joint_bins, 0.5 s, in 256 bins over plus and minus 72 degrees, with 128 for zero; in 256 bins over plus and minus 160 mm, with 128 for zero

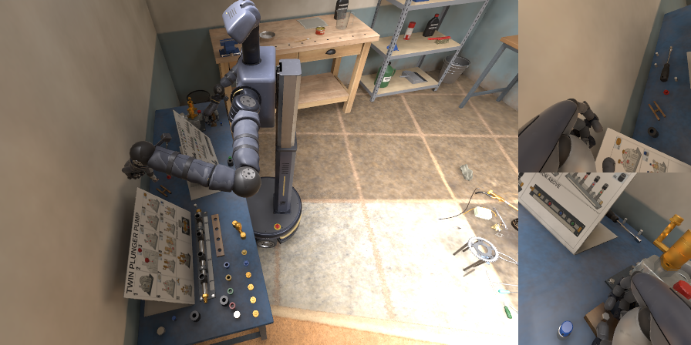R joints -2 70 -40 109 87 -25 -30, 354 -263 807, -9 20 -98, 73 69 7, 8, tips 17 31 106, 18 64 108, 7 43 74, -10 40 66, -21 39 60. L joints 111 99 -94 109 104 -71 -19, 419 460 1154, 0 0 -100, -88 48 0, 23, tips 17 -21 106, 16 -73 108, 6 -44 74, -10 -40 66, -21 -39 60. Torso joints 772. Base. Camera -46 1007 1860, 6 -63 -77, -100 -5 -4

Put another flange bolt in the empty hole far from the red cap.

128 128 128 128 128 128 128 1 128 131 128 128 121 128 128 128 128 128 128 128 128 128 128 128 128 128 128 128 128 128 61 128 128 128 128 128 128 128 128 128 128 128 128 128 128 128 128 128 128 128
